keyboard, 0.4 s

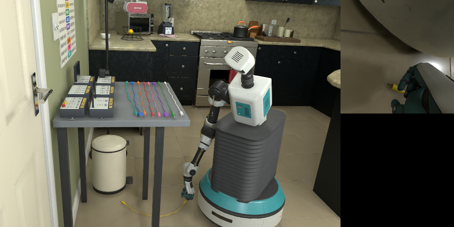R 170 1304 1856, -50 86 10, 71 47 -52, 2, tips 11 38 122, 17 66 108, 6 44 74, -10 40 66, -21 39 60. Base. Camera 1338, 2 34 94, 100 -6 0

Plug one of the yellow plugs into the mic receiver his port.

> x1 B 27 15 -2.9
